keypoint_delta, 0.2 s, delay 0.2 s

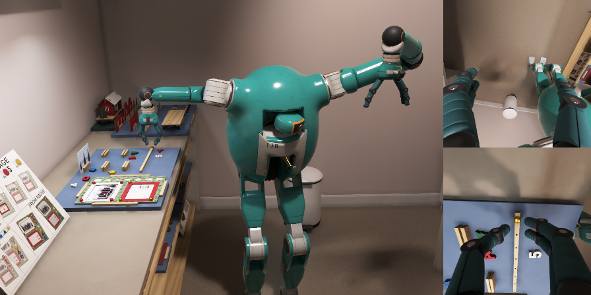R -364 680 1904, 0 100 1, 100 0 6, 24, tips 0 -21 146, 12 20 147, -12 20 147. L 587 410 1490, 0 100 0, -99 0 -13, 126, tips 0 75 145, 12 -74 147, -12 -74 147. Base. Camera 745, -1 35 93, 100 3 0

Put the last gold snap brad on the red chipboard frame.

R500523499508500500493500499t500505499i500496499m500496499 L500500500 B500500500
